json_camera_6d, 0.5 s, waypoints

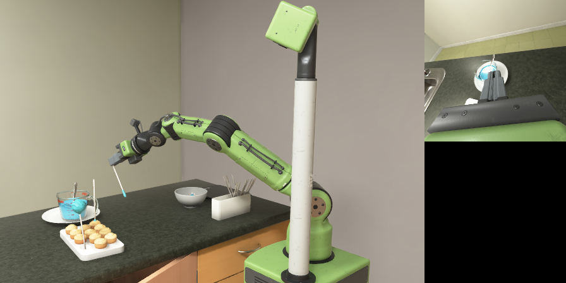R -345 68 1514, -76 42 50, 56 2 83, 3. Camera 527, 1 -99 -16
{"arm": {"position": [-0.345, 0.068, 1.514], "rotation": [-0.338, -0.909, 0.245, 0.556, 0.017, 0.831], "gripper": 0.003}}

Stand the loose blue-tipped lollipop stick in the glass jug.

{"arm": {"position": [-0.416, 0.043, 1.506], "rotation": [0.057, -0.990, -0.133, 0.345, -0.105, 0.933], "gripper": 0.000}}
